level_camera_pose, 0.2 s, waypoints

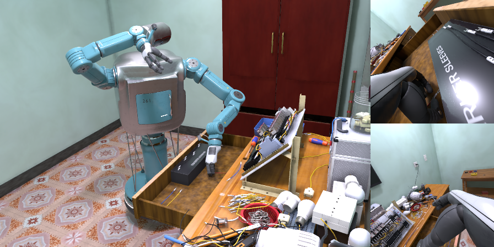R -102 300 1358, 78 59 -21, -29 5 -95, 96, tips 15 -12 123, 21 106 124, 4 106 125. L 82 838 1333, 5 100 -1, 23 0 97, 8, tips 18 -30 106, 18 -63 107, 6 -43 74. Camera 1466, -2 39 92, 100 6 0
R475575590578559479471505405096t500500500i500500500m500500500 L520710583505600499523500597008t500500500i500500500m500500500

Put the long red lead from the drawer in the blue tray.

R475575589 L520710583505600499523500597003t500496500i500504500
